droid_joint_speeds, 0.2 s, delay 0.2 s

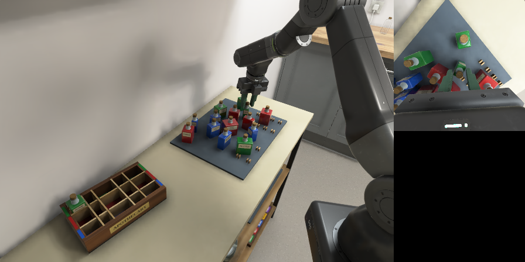R joints 57 56 66 -1 52 8, 351 -571 82, 5 -11 -99, -90 -44 0, 30. Torso joints 470. Base. Camera 432 375 638, 10 -79 -61, -99 -16 4

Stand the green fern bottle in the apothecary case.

[0.00, 0.00, 0.00, 0.00, 0.00, 0.00, 1.00, 0.000, 0.000, 0.000, 0.00]
